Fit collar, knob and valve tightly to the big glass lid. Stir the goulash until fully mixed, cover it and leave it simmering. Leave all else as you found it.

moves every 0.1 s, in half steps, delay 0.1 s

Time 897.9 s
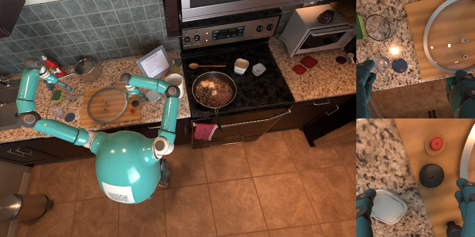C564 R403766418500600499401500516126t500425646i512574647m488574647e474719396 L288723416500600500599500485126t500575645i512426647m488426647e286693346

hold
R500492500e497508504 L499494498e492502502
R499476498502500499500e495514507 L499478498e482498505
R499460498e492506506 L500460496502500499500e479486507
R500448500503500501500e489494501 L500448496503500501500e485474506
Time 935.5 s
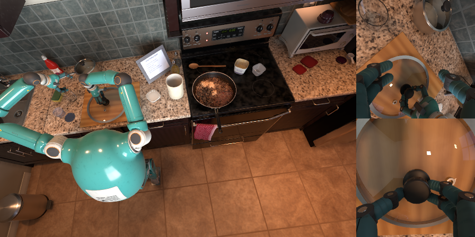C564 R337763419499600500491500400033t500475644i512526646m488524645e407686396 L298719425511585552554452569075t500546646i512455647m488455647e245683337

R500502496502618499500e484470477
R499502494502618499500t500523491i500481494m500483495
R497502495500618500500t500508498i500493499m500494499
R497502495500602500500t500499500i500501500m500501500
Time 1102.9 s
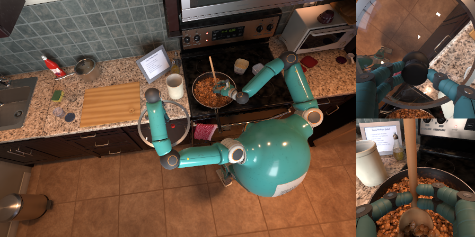C564 R543743423450545574583500556005t500487630i512509631m488509630e631687417 L457722356500600500431500573033t500525645i512476646m488475646e474698291

R522518468500494500500
R536538443500490500500
R513550464500492500500
R473554505498494501500
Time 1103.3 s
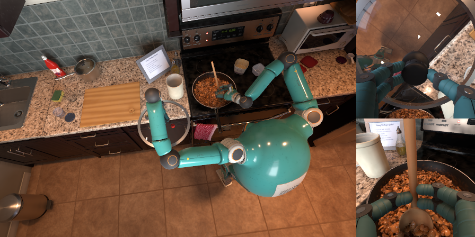C564 R547750416447545571580500560005t500487630i512509631m488509630e630690418 L458722356500600500431500573033t500525645i512476646m488475646e474698291

R444540553498492501500e489532510
R433518588500492500500e504524512
R430504604500492500500e503522510
R428500605500492500500e498526510
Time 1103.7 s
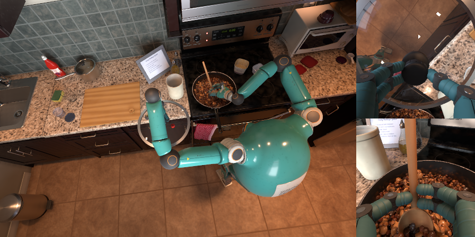C564 R535756429444546569577500563005t500487630i512509631m488509630e628695420 L457722356500600500431500573033t500525645i512476646m488475646e474698291

R424496602501490502500e487526505
R424492598501490502500e477524498
R436474589501492502500e474512493
R450458578501492502500
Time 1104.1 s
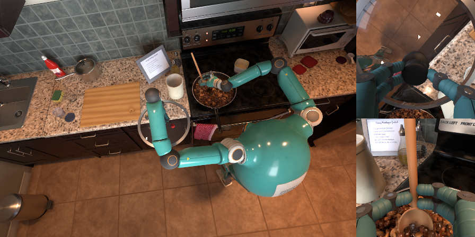C564 R517753453439546565573500568005t500487630i512509631m488509630e624701420 L457722356500600500431500573033t500525645i512476646m488475646e474698291

R458474567500492500500
R468498555501492502500
R500530527501492502500
R538546496500492500500
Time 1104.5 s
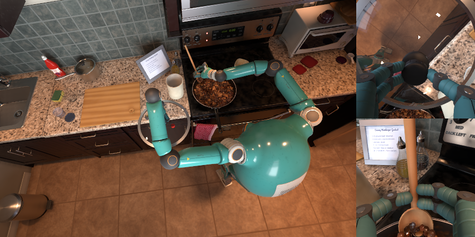C564 R512753464435546561569500573005t500487630i512509631m488509630e622705421 L457722356500600500431500573033t500525645i512476646m488475646e474698291

R572534461500492500500
R592514434501492502500e586486528
R597500423501492502500e591478520
R595492422500492500500e587472511
